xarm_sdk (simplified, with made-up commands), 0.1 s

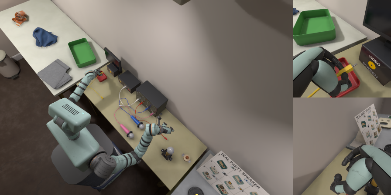R 534 -295 293, 66 30 -69, 26 -95 -17, 13, tips 14 21 90, 14 58 92, 5 36 63. L 502 527 92, 59 -25 -77, -14 -97 20, 1, tips 15 -29 90, 15 -48 91, 5 -38 53. Base. Camera 90 -443 1464, 36 32 -88, 73 -68 6
right.set_servo_cartesian([534.0, -295.3, 292.7, -166.2, -44.9, 5.3])
right.set_gripper_position(140)
right.move_thumb(14.2, 21.0, 90.5)
right.move_index(14.1, 57.7, 91.9)
right.move_middle(5.3, 36.2, 62.6)
left.set_servo_cartesian([502.2, 527.2, 91.9, 165.0, -37.5, 0.9])
left.set_gripper_position(12)
left.move_thumb(15.2, -29.3, 90.2)
left.move_index(15.4, -47.9, 91.1)
left.move_middle(5.3, -38.0, 52.9)
base.move(0.0, 0.0, 0.0)

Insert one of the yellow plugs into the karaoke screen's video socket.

right.set_gripper_position(146)
right.move_thumb(13.4, 20.6, 90.3)
right.move_index(14.1, 58.3, 92.4)
right.move_middle(5.3, 36.2, 61.9)
left.set_servo_cartesian([528.8, 526.3, 57.6, 165.4, -34.2, 4.9])
left.set_gripper_position(0)
left.move_thumb(18.5, -45.1, 82.0)
left.move_index(18.4, -33.4, 81.6)
left.move_middle(5.2, -38.2, 52.2)
base.move(-0.1, -0.1, 0.0)
